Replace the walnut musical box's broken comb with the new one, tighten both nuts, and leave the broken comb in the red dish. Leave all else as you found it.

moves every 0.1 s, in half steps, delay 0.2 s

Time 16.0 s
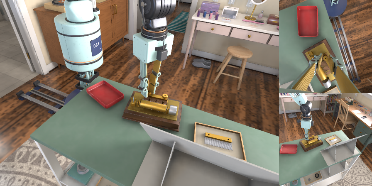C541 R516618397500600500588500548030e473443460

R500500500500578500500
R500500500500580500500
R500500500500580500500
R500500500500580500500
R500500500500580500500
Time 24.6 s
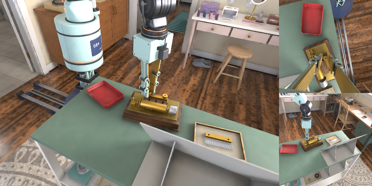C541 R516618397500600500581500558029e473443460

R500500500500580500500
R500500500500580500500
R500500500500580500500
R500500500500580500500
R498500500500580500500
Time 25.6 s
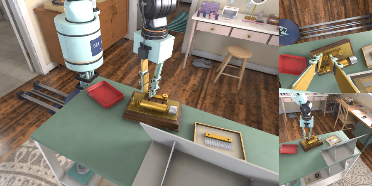C541 R516618397500600500561500421029e473443460

R500500500500580500500
R500500500500580500500
R500500500500580500500
R500500500500580500500
R500500500500580500500
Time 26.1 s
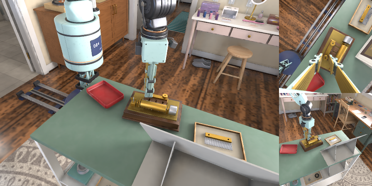C541 R516618397500600500490500400029e473443460

R500500500500580500488
R500500500500556500500
hold
hold
R500500498500492500500
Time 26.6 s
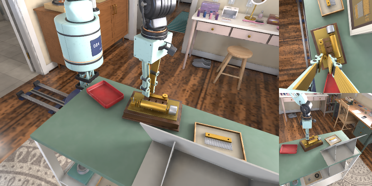C541 R516618397500600500433500426021e473443460

R500500498500462500495
R498500500498432500500
R498500500498418500500
R498500500500416500500
R498500500502416502500
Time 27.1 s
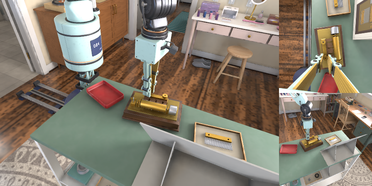C541 R516618397501600499469500405020e473443460

R498500500500416502500
R498500500498416500500
R498500500498416500500
R498500498500418502500
R498500498500420502500
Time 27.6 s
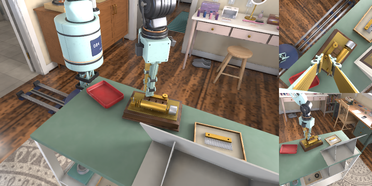C541 R516618397501600500538500407020e473443460

R498500498500418502500
R498500498498416500500
R498500498498416500500
R498500498498416500500
R498500498500416500500
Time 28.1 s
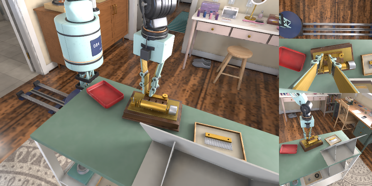C541 R516618397500600500592500460020e473443460

R498500498500416500500
R498500498498416500500
R498500498498416502500
R498500498498416502500
R498500498500416502500
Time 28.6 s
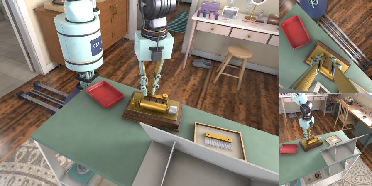C541 R516618397501600500593499536020e473443460

R498500498500416500500
R498500498500416500500
R498500498500416500500
R500500498498416500500
R500500500498416500500
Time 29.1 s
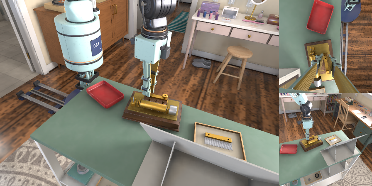C541 R516618397500600500541500591020e473443460

R500500500500416500500
R498500498500418500500
R498500498500420500500
R498500500498420500500
R500500500498420502500
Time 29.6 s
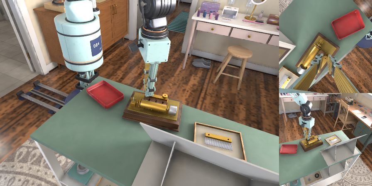C541 R516618397501600501464500593020e473443460

R500500500498418502500
R500500500500418500500
R498500500502418498500
R498500500500418500500
R498500500498418502500
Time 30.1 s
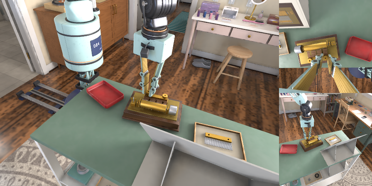C541 R516618397501600501406501535020e473443460

R498500500498418502500
R498500500502428500510
R498500500502450500509
R498500500500476500500
R498500500500498500500
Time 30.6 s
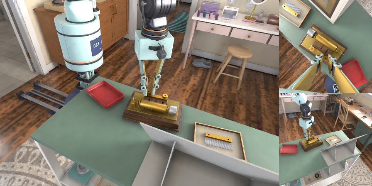C541 R516618397500600500404500471020e473443460

R500500500500524500500
R502500500500554500500
R502500500500574500500
R500500500500580500500
R500500500500582500500
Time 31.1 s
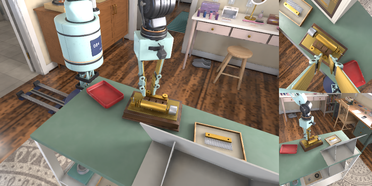C541 R516618397500600500400500491029e473443460

R500500500500582500500
R500500500500580500500
R500500500500580500500
R500500500500580500500
R500500500502580500500
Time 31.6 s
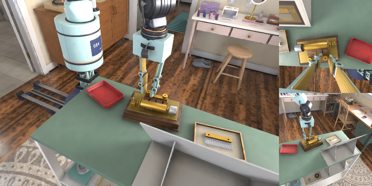C541 R516618397500600500423500563029e473443460

R500500500502580500500
R500500500500580500500
R500500500500580500500
R500500500500578500500
R500500500500578500500
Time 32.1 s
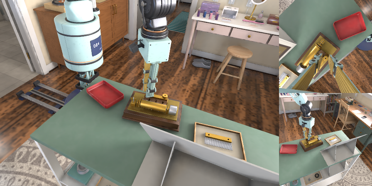C541 R516618397500600500488500599029e473443460

R500500500500580500500
R500500500500580500500
R500500500500580500500
R500500500500580500500
R500500500500580500500
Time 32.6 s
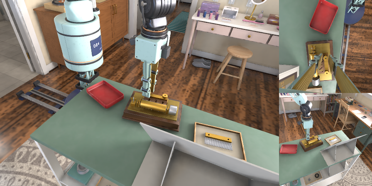C541 R516618397500600500566500575029e473443460

R500500500500580500500
R500500500500580500500
R500500500500580500500
R500500500500580500500
R500500500500580500500
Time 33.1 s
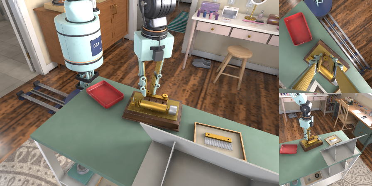C541 R516618397500600500599500516029e473443460

R500500500500580500500
R500500500500580500500
R500500500500580500500
R500500500500580500500
R500500500500580500500
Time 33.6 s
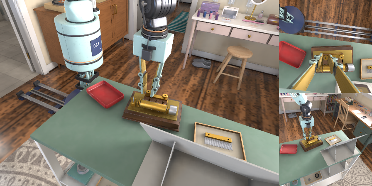C541 R516618397500600500582500443029e473443460

R500500500500578500500
R500500500500578500500
R500500500500580500500
R500500500500580500500
R500500500500580500500
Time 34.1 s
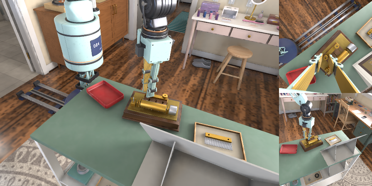C541 R516618397500600500513500401029e473443460

R500500500500580500500
R500500500500580500500
R500500500500580500488
R500500500500556500500
hold
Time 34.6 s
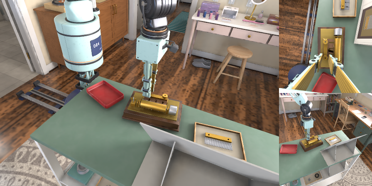C541 R516618397500600500447500415029e473443460

hold
hold
hold
R498500500498462500494
R498500500498428500500
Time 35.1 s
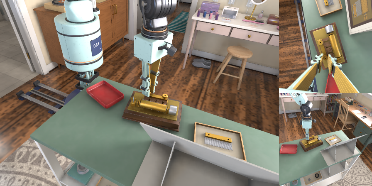C541 R516618397500600501433500426021e473443460

R498500500500416500500
R500500498500416502500
R500500498500416500500
R500500498498418500500
R500500498500418500500
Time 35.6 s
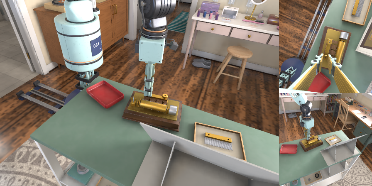C541 R516618397500600500500500400020e473443460

R500500500500418500500
R500500500498418500500
R500500500498420500500
R500500500500420500500
R500500500500420500500
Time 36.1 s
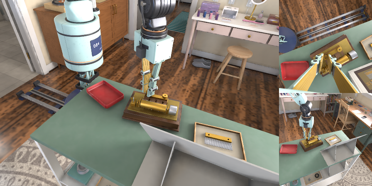C541 R516618397500600500575500434020e473443460

R500500500500418500500
R500500502500418502500
R500500502500418502500
R500500502500418500500
R498500502500418500500
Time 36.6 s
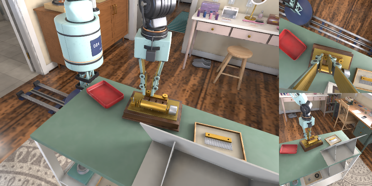C541 R516618397500600500600500506020e473443460

R498500502500418500500
R498500502500418502500
R498500502500418502500
R498500502500418502500
R498500502500418500500
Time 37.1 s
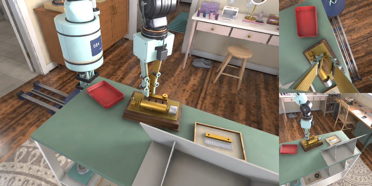C541 R516618397500600500572500569020e473443460

R496500500500418500500
R496500500500418502500
R496500500500418502500
R496500500500418502500
R496500500500420500500
